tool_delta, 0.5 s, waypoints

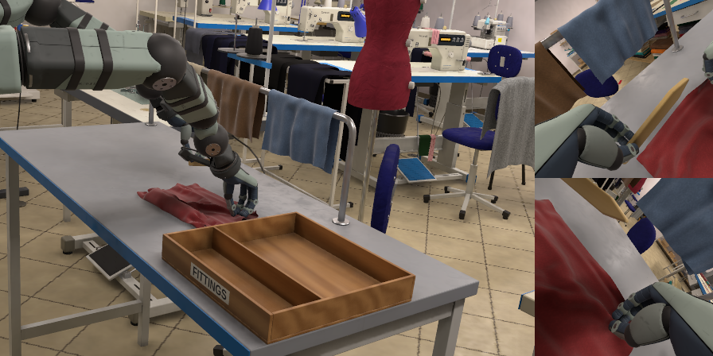R -18 522 1412, 0 100 0, 72 -1 69, 1, tips 13 33 104, 18 47 105, 3 48 105, -11 43 102. L -129 459 1582, 13 96 -24, -87 -1 -50, 4, tips 12 -33 104, 17 -49 105, 3 -49 105, -11 -49 102. Base. Camera 1354, 3 30 95, 100 -9 0

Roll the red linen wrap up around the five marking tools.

R499500502500500500504t499497501i500500500m500500501r500499500 L502500502500500500496t500489496i500509497m500502499r501502499 B500500500
